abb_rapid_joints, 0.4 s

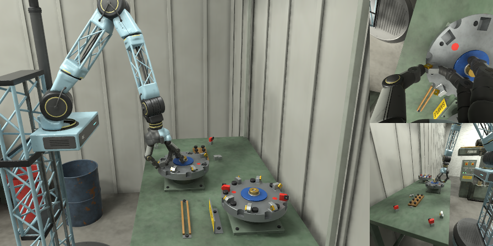R joints -17 31 -28 135 56 21 -85, 523 -52 978, 8 4 -100, 91 41 9, 27, tips 0 -26 175, 30 94 176, 0 24 178, -30 94 176. Torso joints 624. Base. Camera 631 -1371 1595, 0 95 -31, 100 -1 -3
MoveAbsJ [-16.8,31.2,-28.2,135.5,55.8,20.7,-84.8], vmax, fine, tool0;
g_MoveTo 26.5;
Set_thumb [0.0,-25.6,175.3];
Set_index [30.3,94.1,175.9];
Set_middle [0.0,24.2,177.5];
Set_ring [-30.3,94.4,176.2];
Set_torso [623.9];
Set_base [0.0,0.0,0.0];

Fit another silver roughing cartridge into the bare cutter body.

MoveAbsJ [-16.9,31.1,-28.3,135.5,55.7,20.7,-84.6], vmax, fine, tool0;
g_MoveTo 29.6;
Set_thumb [0.0,-27.6,174.7];
Set_index [30.3,94.2,175.8];
Set_middle [0.0,25.8,177.5];
Set_ring [-30.3,94.3,176.3];
